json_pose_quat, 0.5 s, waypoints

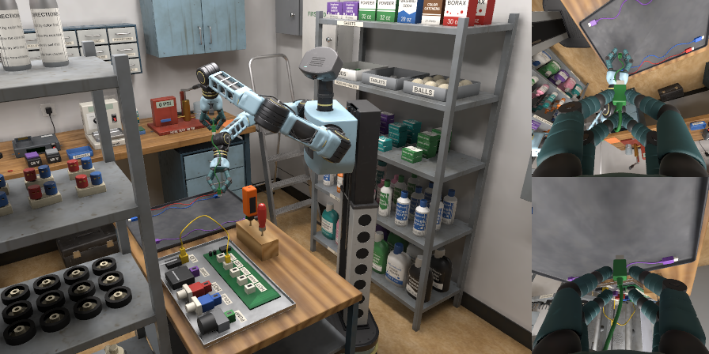R 496 -22 109, 10 62 -77, -99 10 -4, 21, tips 18 -18 131, 19 19 131, -19 19 131, -19 -19 131. L 499 15 404, 0 -34 -94, 100 0 0, 10, tips 18 12 129, 19 -14 130, -19 -5 130, -19 4 130. Base. Camera 452 1636 884, -9 -91 -40, -99 10 -2
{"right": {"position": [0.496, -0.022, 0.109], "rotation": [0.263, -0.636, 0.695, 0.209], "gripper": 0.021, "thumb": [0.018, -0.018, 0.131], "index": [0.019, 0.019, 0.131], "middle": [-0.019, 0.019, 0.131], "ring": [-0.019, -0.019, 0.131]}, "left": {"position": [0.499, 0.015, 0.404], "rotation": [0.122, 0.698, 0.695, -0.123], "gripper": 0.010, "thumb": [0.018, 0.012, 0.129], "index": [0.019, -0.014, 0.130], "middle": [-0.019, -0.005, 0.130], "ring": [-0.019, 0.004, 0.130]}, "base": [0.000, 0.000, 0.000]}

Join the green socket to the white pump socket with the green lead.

{"right": {"position": [0.497, -0.022, 0.109], "gripper": 0.011, "thumb": [0.018, -0.015, 0.131], "index": [0.019, 0.016, 0.131], "middle": [-0.019, 0.011, 0.131], "ring": [-0.019, -0.011, 0.131]}, "left": {"gripper": 0.000, "thumb": [0.018, -0.018, 0.110], "index": [0.018, 0.031, 0.093], "middle": [-0.019, 0.035, 0.091], "ring": [-0.019, -0.036, 0.091]}, "base": [0.000, 0.000, -0.001]}
